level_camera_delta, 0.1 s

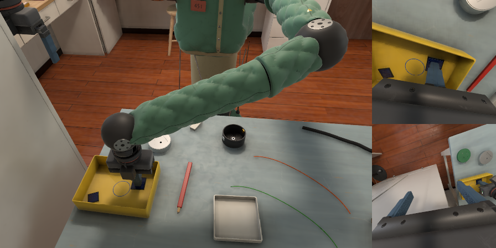R -420 330 595, 0 100 0, 98 0 -19, 110. L -162 613 378, 0 100 0, 100 0 -8, 0. Camera 632, -3 71 70, 100 4 0

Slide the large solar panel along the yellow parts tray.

R499500500 L493503498
